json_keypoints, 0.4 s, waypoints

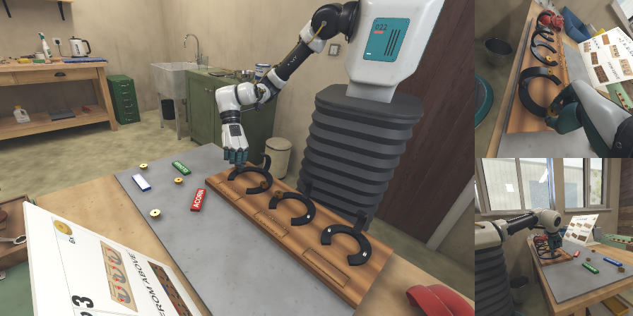R 373 -283 56, 0 0 -100, 64 77 0, 10, tips 15 28 124, 15 62 126, 7 45 70, -10 42 62, -21 40 56. Base. Camera 910 48 447, -73 -46 -50, -55 83 5
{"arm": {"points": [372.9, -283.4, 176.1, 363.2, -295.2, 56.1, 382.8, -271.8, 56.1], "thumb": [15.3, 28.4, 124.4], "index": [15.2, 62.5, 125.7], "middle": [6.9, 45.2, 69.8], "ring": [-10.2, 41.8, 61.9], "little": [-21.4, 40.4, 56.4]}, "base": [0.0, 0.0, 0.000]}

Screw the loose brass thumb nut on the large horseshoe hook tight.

{"arm": {"points": [372.8, -283.3, 176.7, 361.6, -297.0, 56.7, 384.3, -269.9, 56.7], "thumb": [7.4, 26.0, 124.5], "index": [23.1, 64.7, 125.7], "middle": [6.8, 45.1, 69.0], "ring": [-10.3, 41.8, 61.8], "little": [-20.9, 40.4, 56.6]}, "base": [0.1, 0.2, 0.000]}
